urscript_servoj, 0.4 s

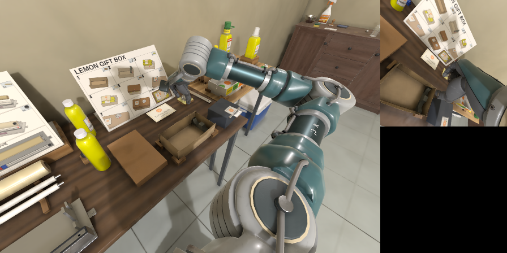R joints 102 103 -86 124 64 -80 29, 394 -469 212, -6 -26 -96, 97 -23 0, 27, tips 15 18 124, 15 76 125, 6 43 74, -10 40 66, -22 39 60. Torso joints 637. Base. Head -56 45. Camera 96 -73 561, 39 -58 -71, -83 -55 0
servoj([1.7719, 1.7915, -1.5073, 2.1643, 1.1176, -1.3969, 0.5036])
rq_move(183)
set_thumb([0.015, 0.018, 0.124])
set_index([0.015, 0.076, 0.125])
set_middle([0.006, 0.043, 0.074])
set_ring([-0.010, 0.040, 0.066])
set_little([-0.022, 0.039, 0.060])
set_torso([0.637])
set_base([0.000, 0.000, 0.0000])
set_head([-0.9834, 0.7899])

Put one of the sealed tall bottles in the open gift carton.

servoj([1.7664, 1.4797, -1.4244, 2.1478, 1.1738, -1.5472, 0.7755])
rq_move(182)
set_thumb([0.015, 0.017, 0.124])
set_index([0.015, 0.077, 0.125])
set_middle([0.006, 0.044, 0.073])
set_ring([-0.010, 0.040, 0.065])
set_little([-0.021, 0.039, 0.060])
set_head([-0.9809, 0.7900])
